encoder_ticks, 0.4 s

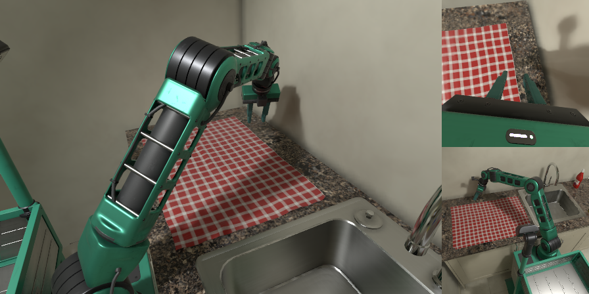R joints -13 35 32 75 5 51 -39, 871 416 997, 14 43 -89, 95 -32 0, 46. Camera 396 -430 1444, 30 81 -51, 92 -38 -5
1896,2446,2412,2906,2103,2625,1601,46

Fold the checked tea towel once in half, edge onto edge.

1837,2526,2431,2803,2058,2605,1577,50
